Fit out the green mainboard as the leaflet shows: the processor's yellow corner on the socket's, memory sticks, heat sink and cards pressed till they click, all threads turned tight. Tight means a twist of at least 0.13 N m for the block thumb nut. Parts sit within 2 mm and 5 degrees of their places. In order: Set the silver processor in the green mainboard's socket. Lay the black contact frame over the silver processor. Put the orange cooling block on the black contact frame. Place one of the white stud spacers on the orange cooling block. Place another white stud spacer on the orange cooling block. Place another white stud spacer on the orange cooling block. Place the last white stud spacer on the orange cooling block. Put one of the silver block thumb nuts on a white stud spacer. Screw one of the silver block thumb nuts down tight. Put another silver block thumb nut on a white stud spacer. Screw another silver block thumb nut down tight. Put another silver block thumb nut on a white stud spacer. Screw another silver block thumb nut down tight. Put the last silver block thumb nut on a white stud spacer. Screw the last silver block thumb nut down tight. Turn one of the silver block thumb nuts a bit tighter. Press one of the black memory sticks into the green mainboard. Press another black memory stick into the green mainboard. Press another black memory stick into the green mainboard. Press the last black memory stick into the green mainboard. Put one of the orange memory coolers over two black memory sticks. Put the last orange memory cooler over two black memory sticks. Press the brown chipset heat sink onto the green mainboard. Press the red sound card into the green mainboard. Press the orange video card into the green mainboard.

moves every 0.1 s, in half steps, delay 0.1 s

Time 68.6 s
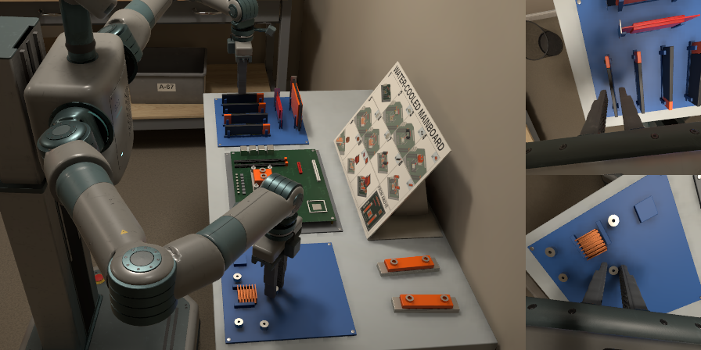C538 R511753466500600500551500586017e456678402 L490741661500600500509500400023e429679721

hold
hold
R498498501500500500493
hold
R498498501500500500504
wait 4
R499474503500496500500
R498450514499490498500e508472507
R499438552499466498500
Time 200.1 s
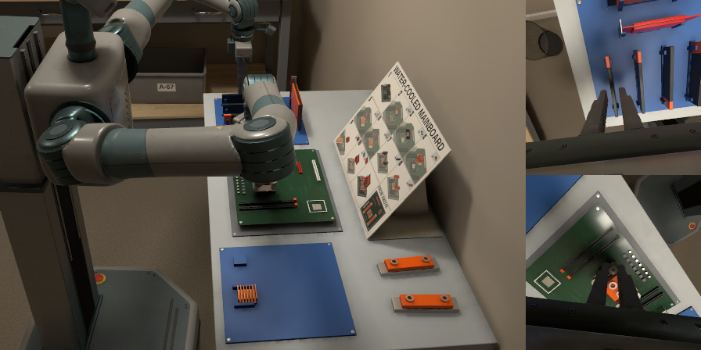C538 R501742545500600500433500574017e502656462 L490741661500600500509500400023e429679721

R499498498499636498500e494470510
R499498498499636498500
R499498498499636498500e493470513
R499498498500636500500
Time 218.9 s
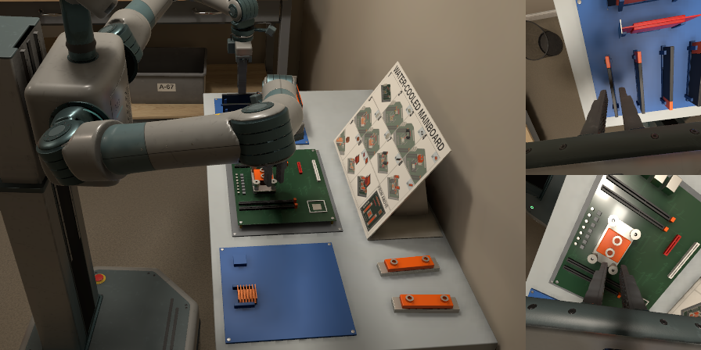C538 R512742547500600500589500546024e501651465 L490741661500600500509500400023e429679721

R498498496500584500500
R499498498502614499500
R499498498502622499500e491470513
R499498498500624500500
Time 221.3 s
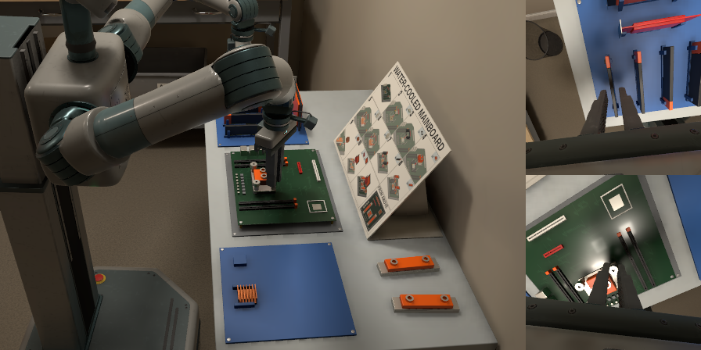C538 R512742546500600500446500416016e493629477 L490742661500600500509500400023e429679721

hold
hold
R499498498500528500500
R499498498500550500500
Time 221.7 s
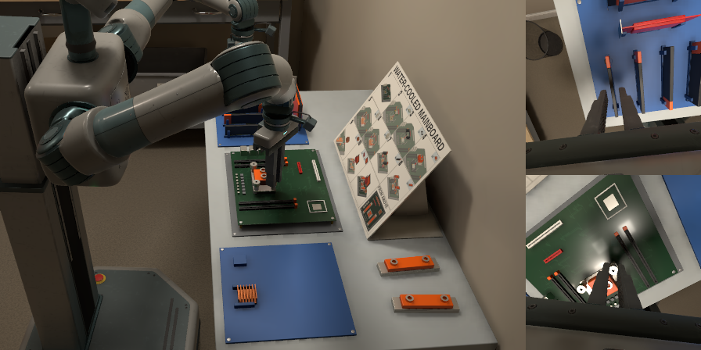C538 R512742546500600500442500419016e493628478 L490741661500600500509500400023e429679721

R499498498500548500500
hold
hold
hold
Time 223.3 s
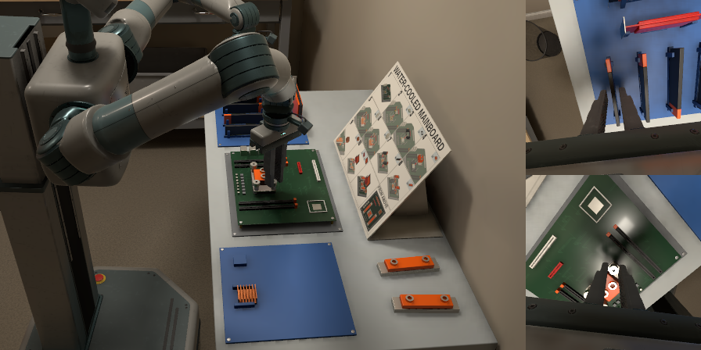C538 R512742546501600499424500435021e492626480 L490748662500600500509500400023e429680721

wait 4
L499498498
R499494498 L499496498
R500472496 L499484498
R507448492502498499529 L499472498
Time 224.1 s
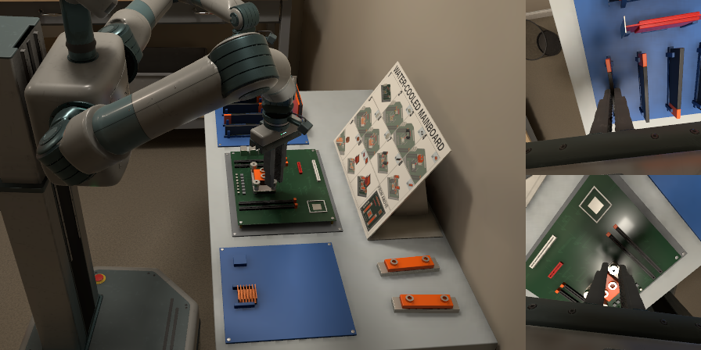C538 R512742546500600499424500435021e492626480 L490748662500600500510500400005e429680721

R533432472502488499500 L499456498
R560432450501476502500 L497448499
R592454424501464502500 L499442498
R611478410500458500500e512548431 L499440494
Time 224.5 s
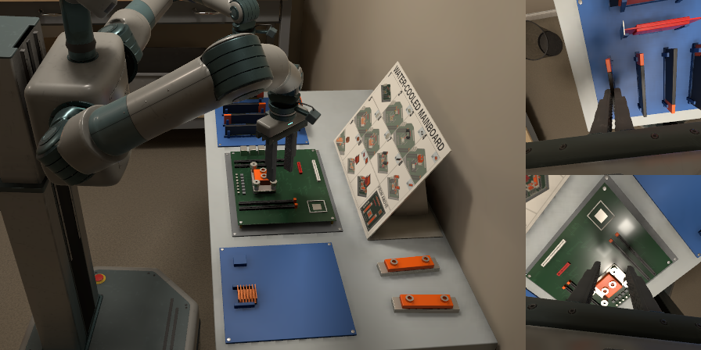C538 R517732543501600500428500431050e489624473 L490742662500600500510500400005e429679721

R622496405500454500500e517558440 L503442479
R626500403499454498500e520560452 L504450455
R626500403499452498500e522566460 L510468414
R625500401499452498500e524564472 L515484374e612442455
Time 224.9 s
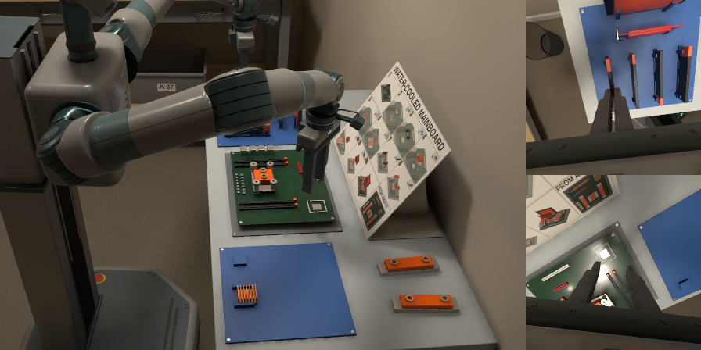C538 R538730527500600500449500414050e491633461 L491732659500600500510500401005e433676719

R627502400499452498500e526564485 L519496347e637436435
R627502400499454498500e529562499 L519498338e645436420
R625500401501454497500e533564512 L521500337e647444405
R622500405499454498500 L517500339e641450393
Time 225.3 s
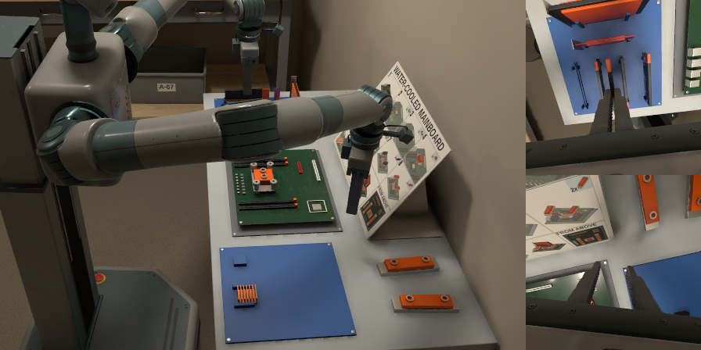C538 R560730510499600500475500403050e495645457 L494731635499600501510501401005e455665709

R612504412499456498500 L516500346e629458388
R605510420499460498500 L515498358e613464387
R586532434498466496500 L516498359e604470382
R561562453498476496500 L519498351e601474368
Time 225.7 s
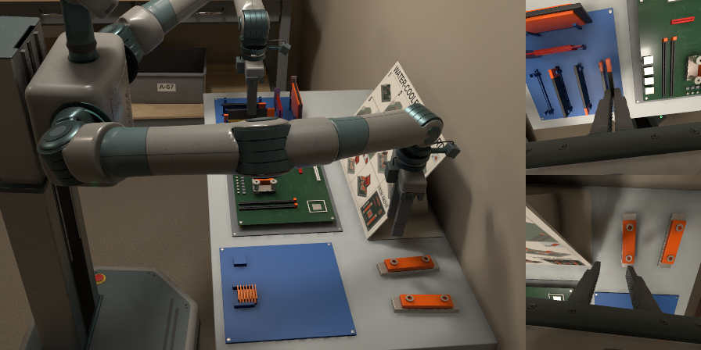C538 R581731494499600501502501400050e502656463 L498731609499600501510501401005e478656690

R536582473498484496500 L519500342e598478356
R518580486 L521500337e589482348
R506558495 L521498337
R498530501 L521498337
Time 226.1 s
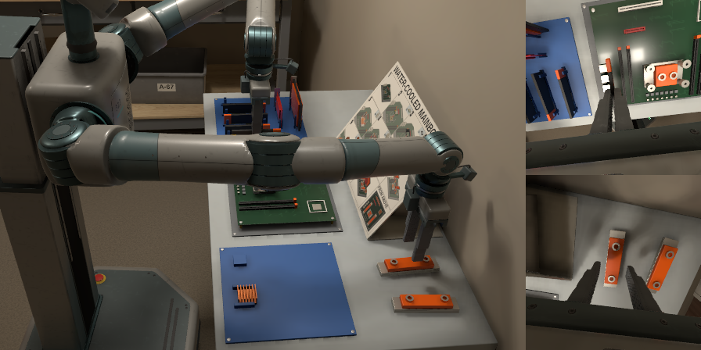C538 R590743487499600501513501401050e506668468 L501731582499600501510501401005e495651665

L520498340
L522500339
L522506343e531508348
L520516353498502496500
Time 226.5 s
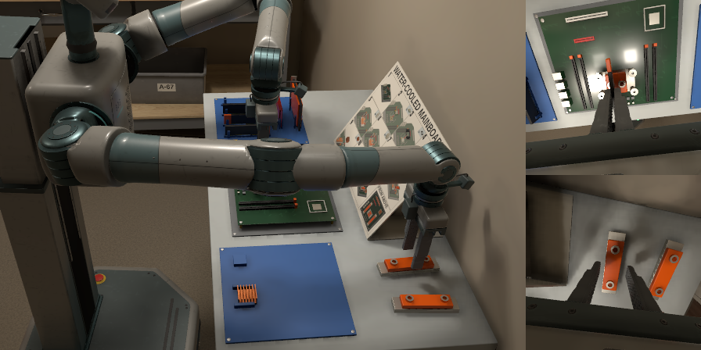C538 R590747487500600500514500401050e506669468 L505731554499600501510501401005e505650637

L516530385
R496496502 L509544428
L506542468
L504528494
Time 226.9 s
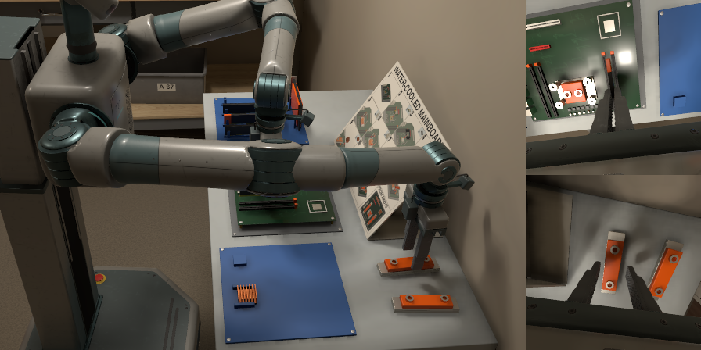C538 R590747486500600500514500401050e506669468 L507736532500600501509501400005e508653615

hold
hold
hold
hold
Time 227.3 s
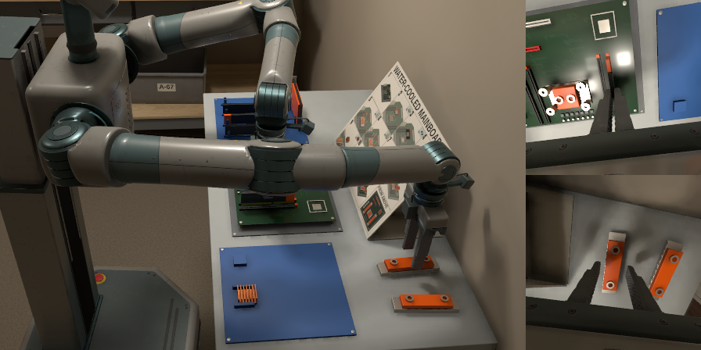C538 R590747487500600500514500401050e506669468 L508740531500600500509500400005e509655614

hold
R496496504
L498498505
R496496504
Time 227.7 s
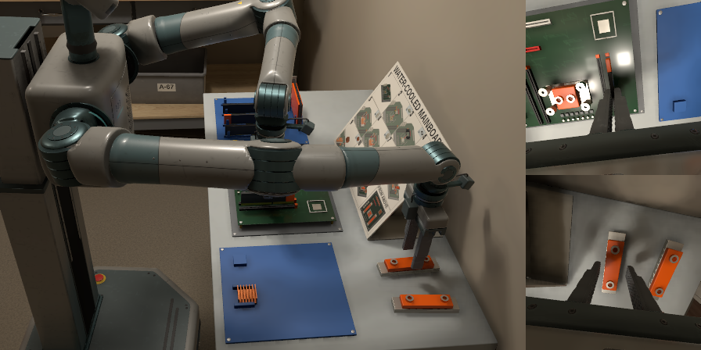C538 R590747487500600500514500401050e506669468 L508740530500600500509500400005e509655614

hold
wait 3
L496502502
L496508502498500501500
L496510502
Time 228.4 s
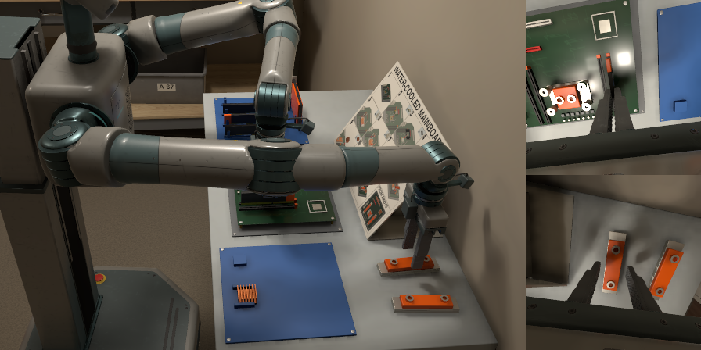C538 R590747487500600500514500401050e506669468 L508740531500600500509500400005e509656614

L496510502
L496510502
L496512502
L499512503
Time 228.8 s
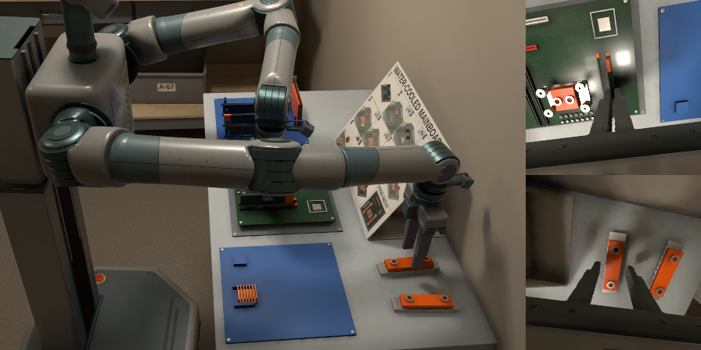C538 R590747487500600500514500401050e506669468 L508742531500600500509500400005e509657614

L499508503
hold
hold
L498508501
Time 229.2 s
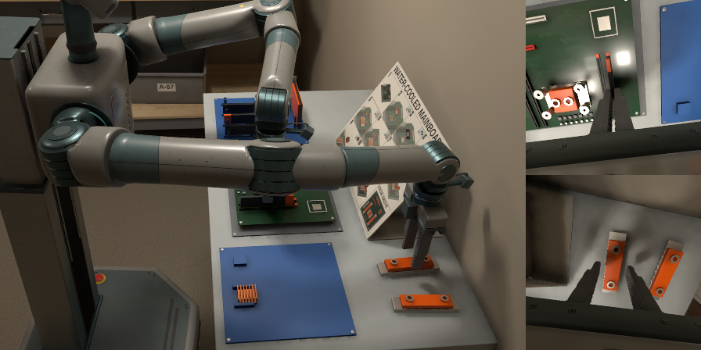C538 R590747487500600500514500401050e506669468 L508743531500600500509500400005e509658614

L498514501
L498520501
L498524501
L499526503
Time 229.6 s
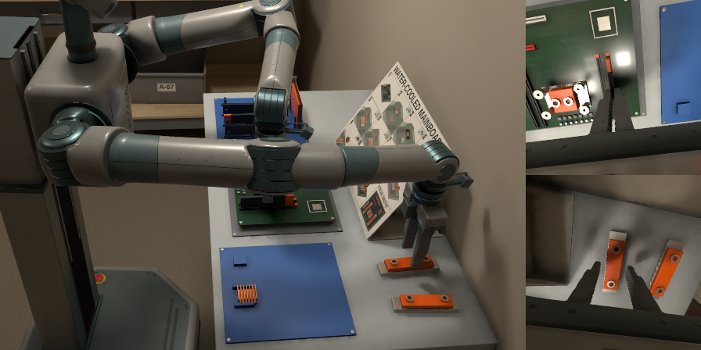C538 R590747487500600500514500401050e506669468 L508743531500600500509499400005e509658614

L499526503501500502500
hold
hold
L496512502
L496500502
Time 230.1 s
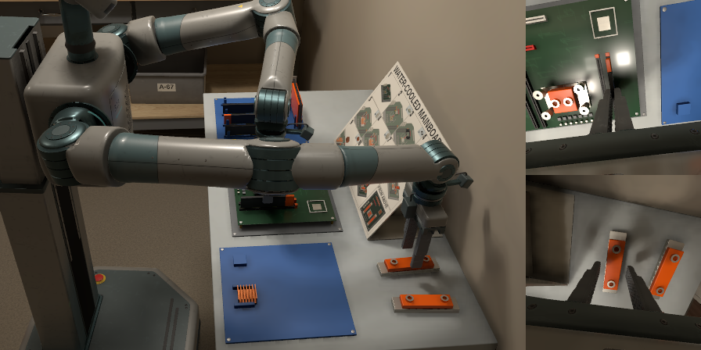C538 R590747487500600500514500401050e507670468 L508744531500600500509500400005e510659614

L496498502
L496498502500500500510
L496498502500500500507
hold
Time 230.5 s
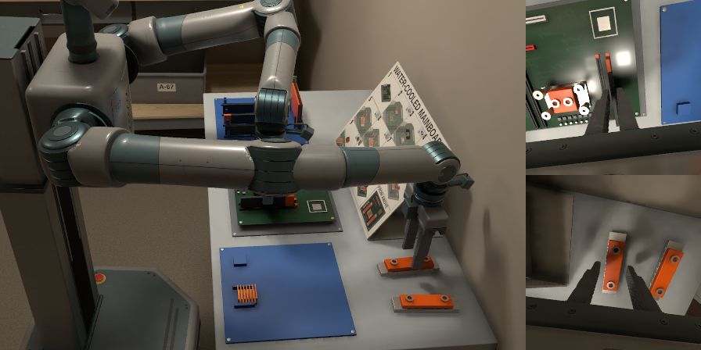C538 R590747487500600500514500401050e507670468 L508744531500600500509500400015e509658614

hold
L499494503e499494498
L499474503
L498446505
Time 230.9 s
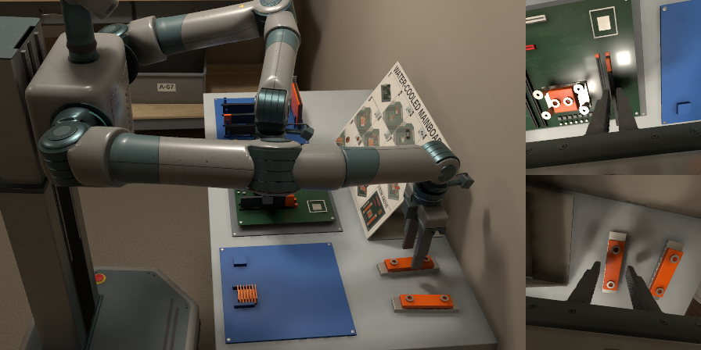C538 R590747487500600500514500401050e506669468 L508743531500600500509500400012e509658614

L494422523
L490412547500500500510
L484434589
L479466623e481482622
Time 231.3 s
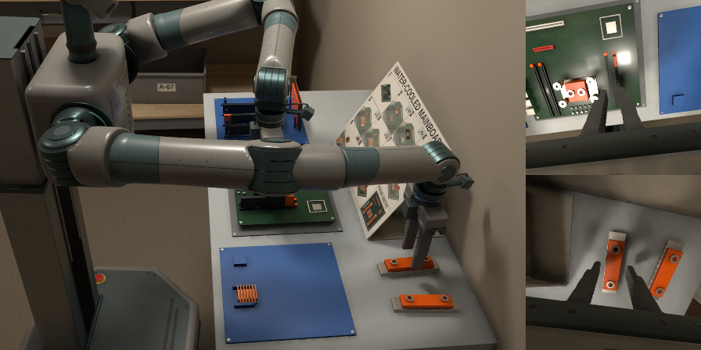C538 R590747487500600500514500401050e506669468 L507731536500600500509500400022e507651618

L477496649e477498644
L476506656e469506650
L474512657e461514652
L474512657
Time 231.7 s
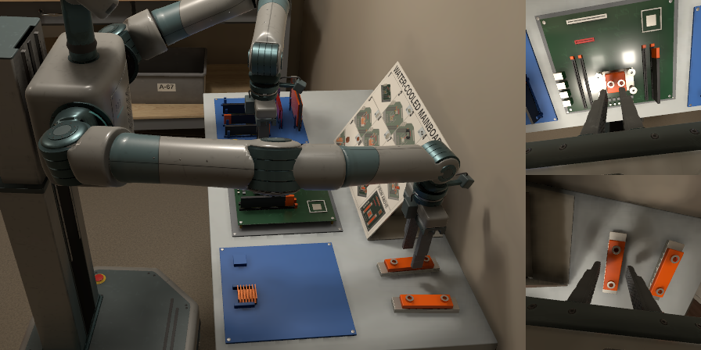C538 R590747487500600500514500401050e506669468 L504729561500600499509499400022e503648641

L474514657
L475514658
R496498502 L475514658
L474512657e406538642
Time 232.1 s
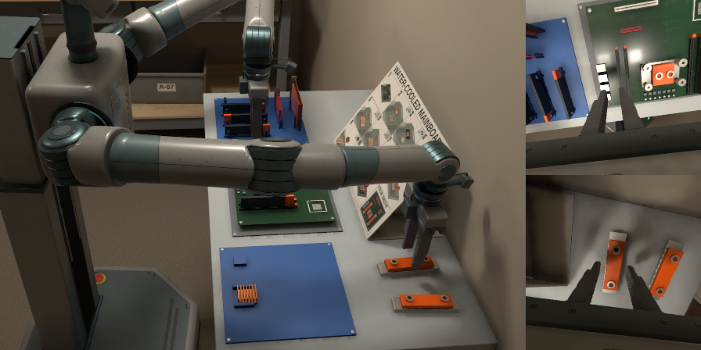C538 R590747487500600500514500401050e506669468 L500731588500600499509499400022e493652669

L474512657e392538637
L474512657e380540630
L473512655
L475512654
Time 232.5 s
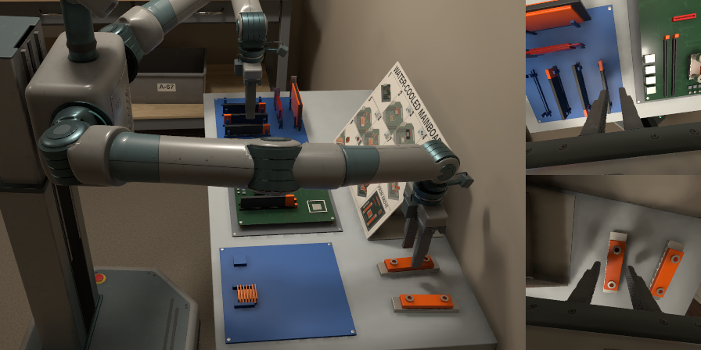C538 R590747488500600500514500401050e506669468 L496734616500600499509499400022e474659694

L477514649
L477518637
L484530600
L490538559
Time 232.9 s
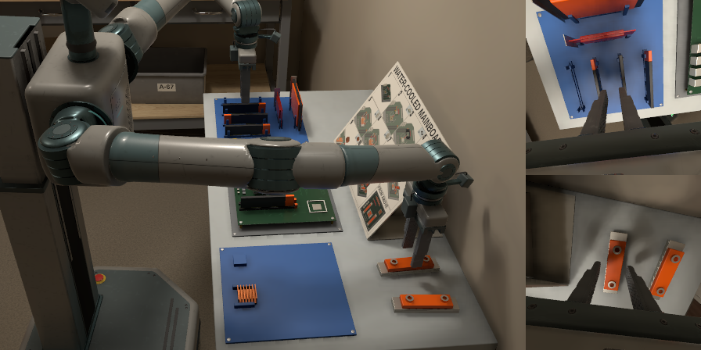C538 R590747488500600500514500401050e507669468 L492737641500600499509499400022e450669713

L496530522
hold
L500502500
hold
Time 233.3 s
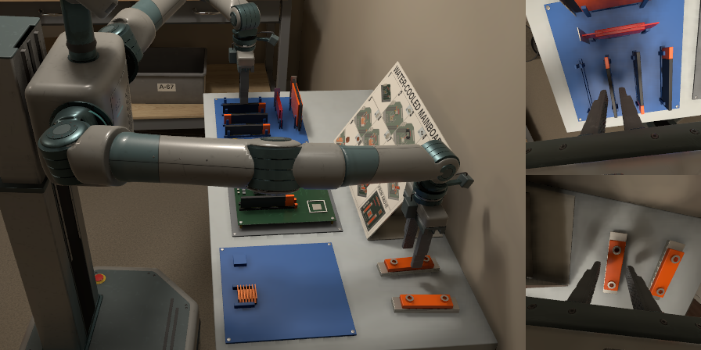C538 R590747487500600500514500401050e507670468 L491742646500600499509500400022e443674716

hold
hold
L498498496
L499498494
hold
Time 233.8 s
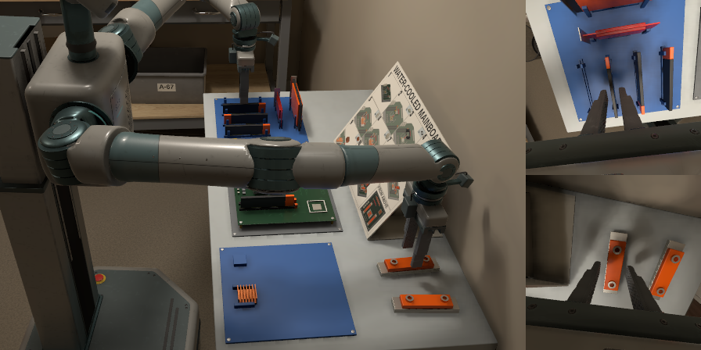C538 R590747488500600500514500401050e507669468 L491742646500600500509500400022e443674716

hold
hold
L497506499
L498514501
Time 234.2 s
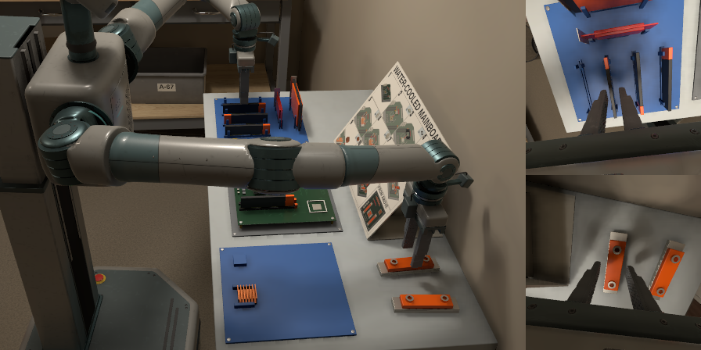C538 R590747488500600500514500401050e507669468 L491742646500600500509500400022e444674716

L499520503
L499522503
L501522502
L500520500
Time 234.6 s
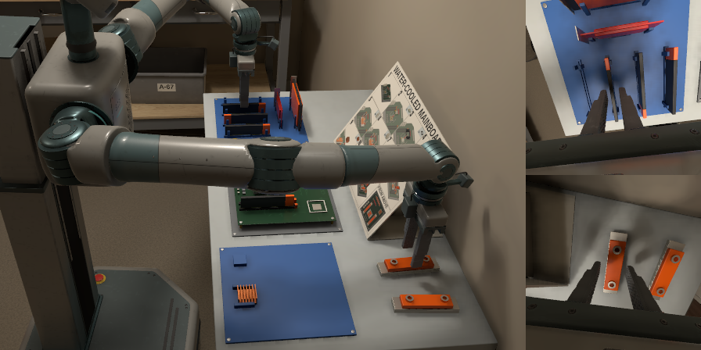C538 R590747488500600500514500401050e507669468 L492746646500600500509500400022e443675716

Le505498497
L497504499
hold
L497498499500498500477
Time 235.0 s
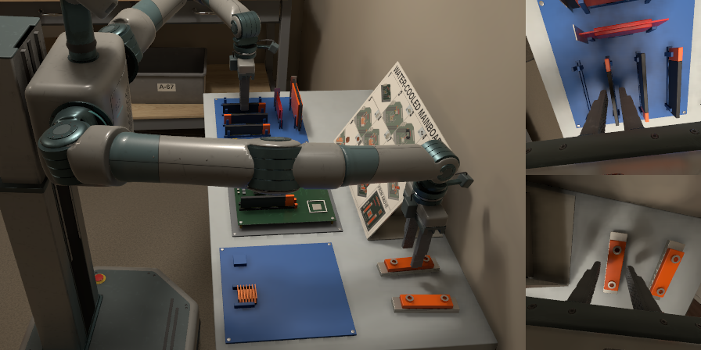C538 R590747488500600500514500401050e507669468 L492748646500600500509500400022e443676716

L499498498
hold
hold
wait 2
L498486496
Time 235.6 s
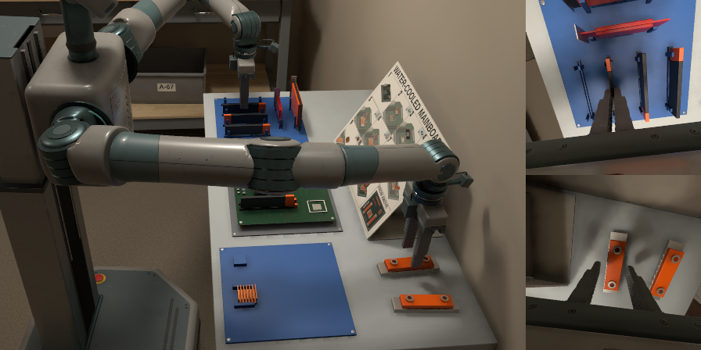C538 R590747488500600500514500401050e507670468 L492748647500600500510500400005e443676716

L498472496
L498456496
L498448496
L498442496
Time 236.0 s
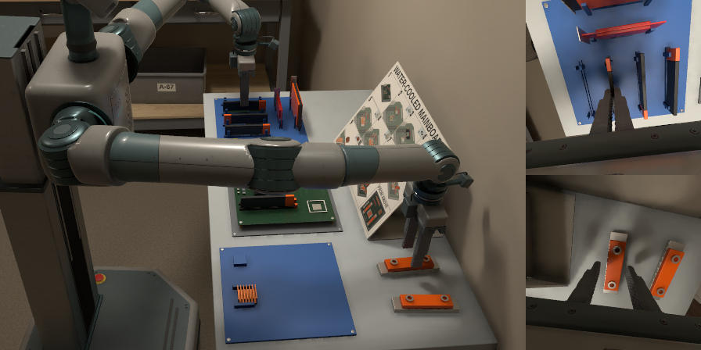C538 R590747488500600500514500401050e507670468 L492744647500600500510500400005e443675716

L498438496500500500500
L500440482
L502446461
L509462417e579450458
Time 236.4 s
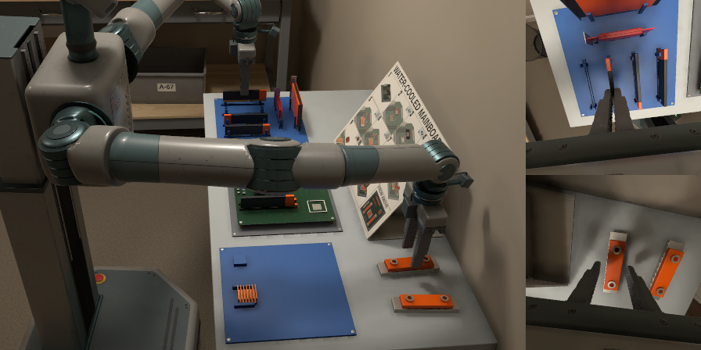C538 R590747488500600500514500401050e507669468 L492734646500600500510500401005e443671716

L516478377e616442432
L521490351e639438407
L521494342e642444390
L522494339e634450380
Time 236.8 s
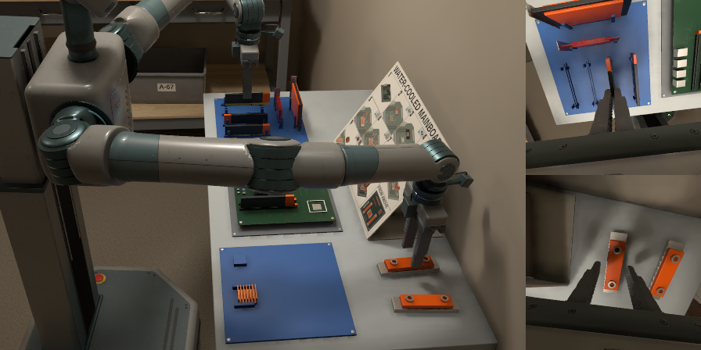C538 R590747488500600500514500401050e507669468 L494729628500600501510501400005e461662705

L520494340e625458371
L520494340e616462361
L522494339e604468355
L522496339e593474352
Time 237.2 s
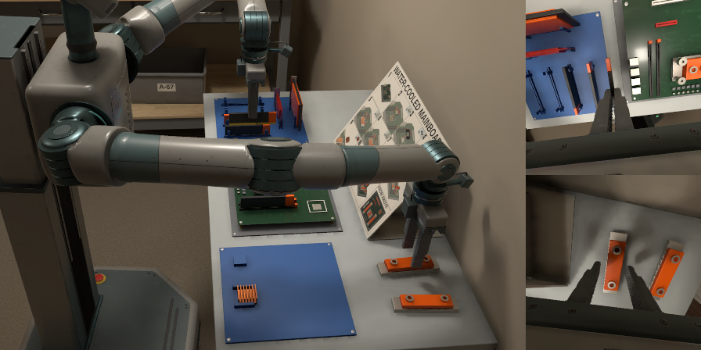C538 R590747488500600500514500401050e507669468 L498729600499600501510501400005e483653683

L522496339e582482348
L521494342e571488348
L522494341e558492345
L522494341e548496346
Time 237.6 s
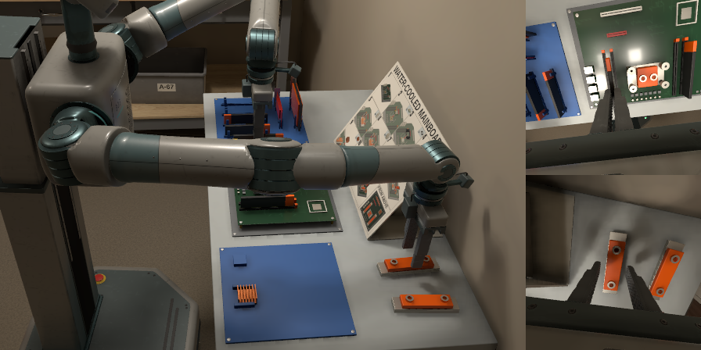C538 R590747487500600500514500401050e506669468 L502728572499600501510501400005e498648656

L522500343e538504349
L519520360e532520363
L516544385e527538385
L510560427e521544427
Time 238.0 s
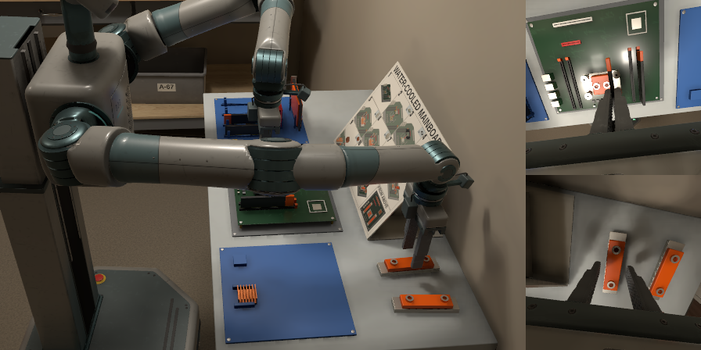C538 R590747487500600500514500401050e506669468 L506729545499600501510501400005e505648628

L507560465e515538463
L503540492e510528488
L500518500
hold
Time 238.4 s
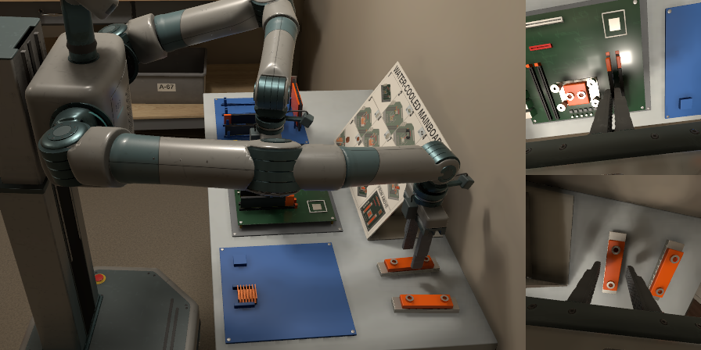C538 R590747487500600500514500401050e506669468 L507738535499600500510500400005e508653618

hold
hold
hold
hold
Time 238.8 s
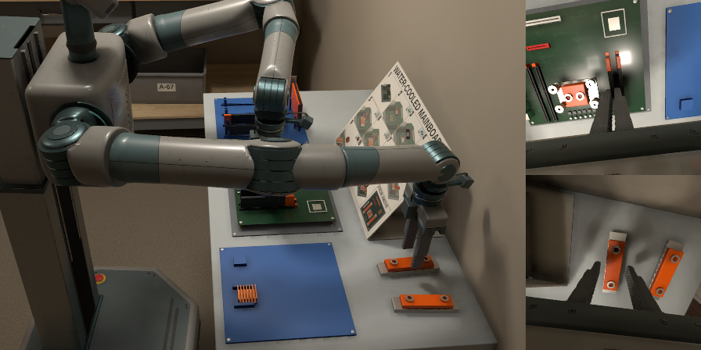C538 R590747487500600500514500401050e506669468 L507739535500600500510500400005e508654618

L498498505
hold
L498498505
hold
hold
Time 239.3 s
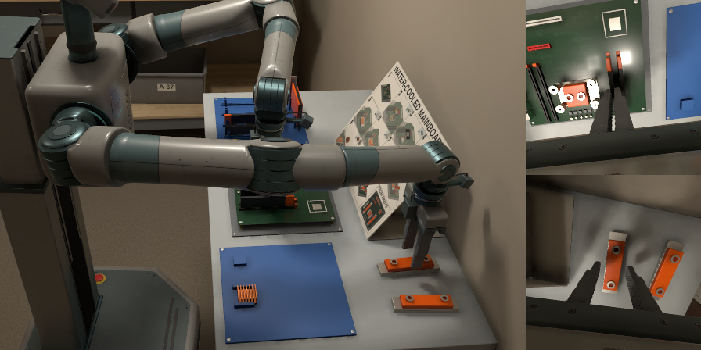C538 R590747487500600500514500401050e506669468 L507739536500600500510500400005e508654619

hold
L498500501
L496504502500502500500
L496508502
L497510504
L499510503
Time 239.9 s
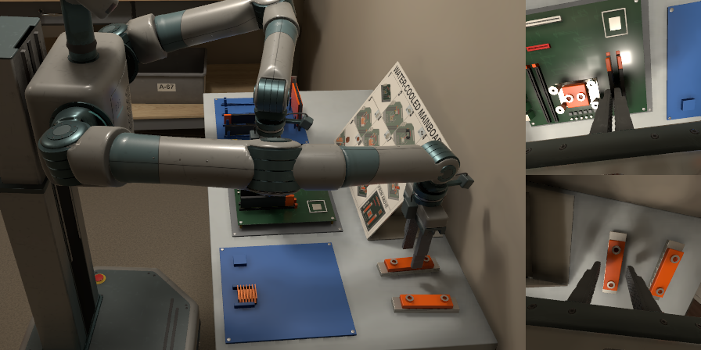C538 R590747487500600500514500401050e506669468 L507740536500600500509500400005e508655619

L498510501499500498500
L498512501
L496512502
L496510502
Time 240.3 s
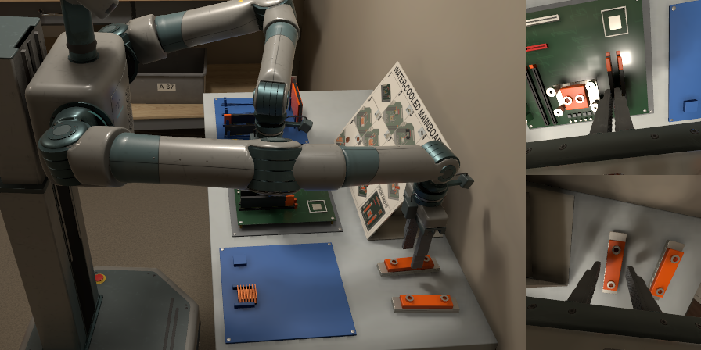C538 R590747487500600500514500401050e506669468 L507742536500600500509500400005e509656619

hold
hold
L499508503
L499514503
L499520503
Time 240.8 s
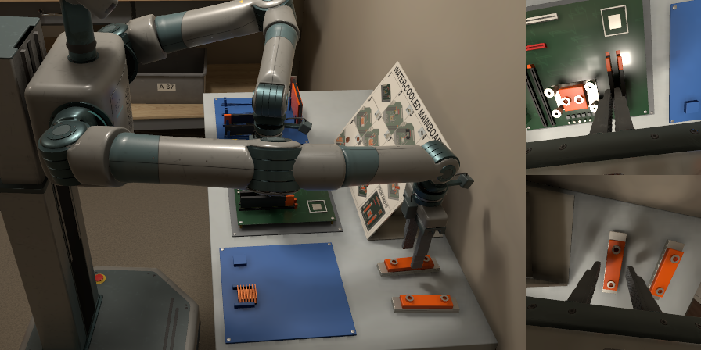C538 R590747487500600500514500401050e506669468 L507743536500600500509500400005e509657619

L499524503
L499526503
hold
hold
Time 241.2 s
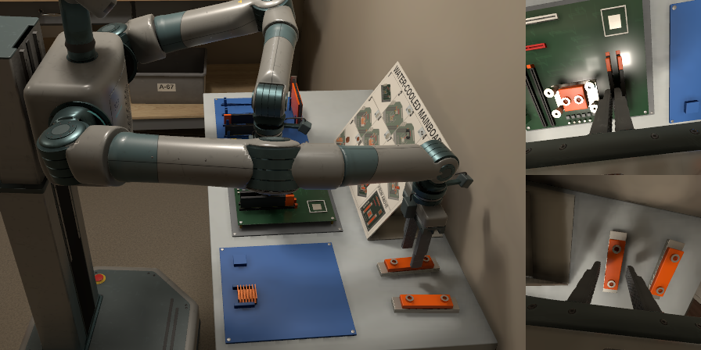C538 R589747487500600500514500401050e507669468 L507743536501600499509499400005e509657619

L499530503
L499532503
L499534503
hold
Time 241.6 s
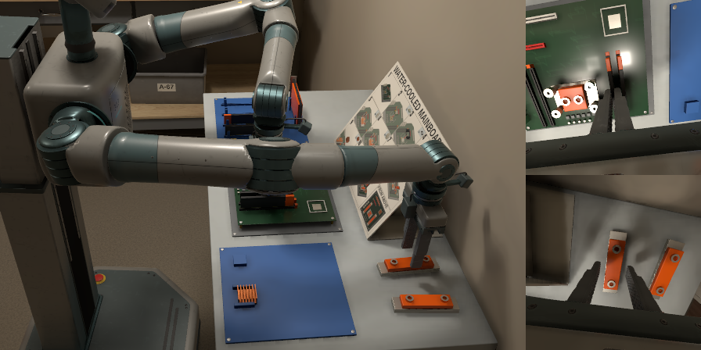C538 R589747487500600500514500401050e507670468 L507744536500600499509499400005e509657619

hold
L499516503
L499502503
L499498503
L499498503500500500510
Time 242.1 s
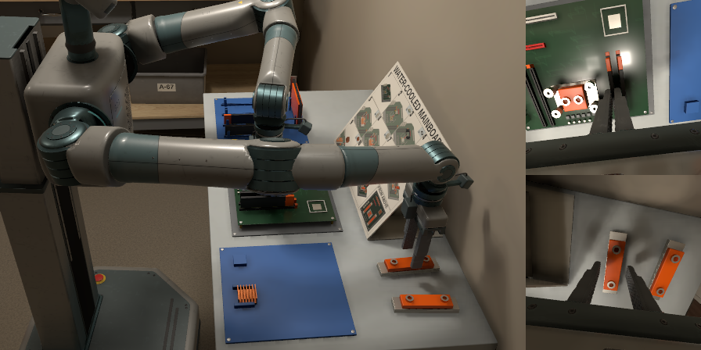C538 R590747487500600500514500401050e507670469 L507744536500600500509500400005e509657619

L499498503500500500507
hold
hold
L498494501
L498474501
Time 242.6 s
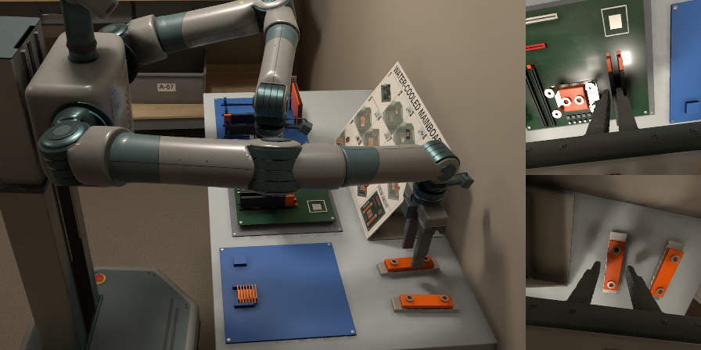C538 R590747487500600500514500401050e506669468 L507744536500600500509500400012e509657619

L497450504
L494424519e485456523
L490416543500500500510e481450546
L483436582e479462582
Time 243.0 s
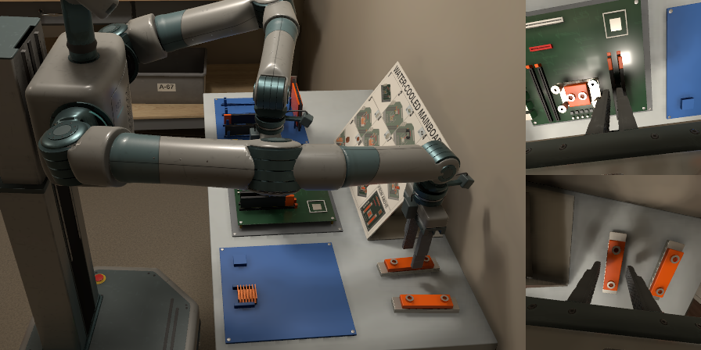C538 R590747487500600500514500401050e506669468 L507737537500600500509500400012e508653620

L481468617e477484615
L477496641500502500500
L475508649
L473512650
